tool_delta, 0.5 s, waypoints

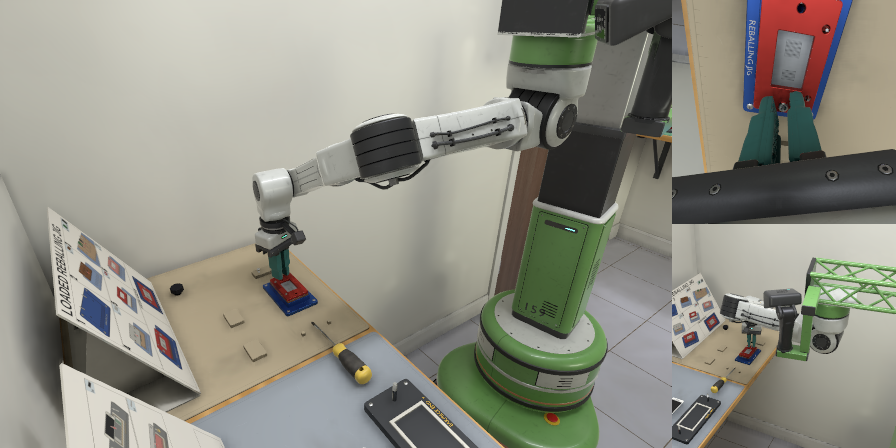R -153 581 850, 0 100 0, -60 0 -80, 14. Base. Camera 630, -1 47 88, 100 3 0

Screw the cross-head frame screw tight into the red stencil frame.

R500500500500500373500 B500500500
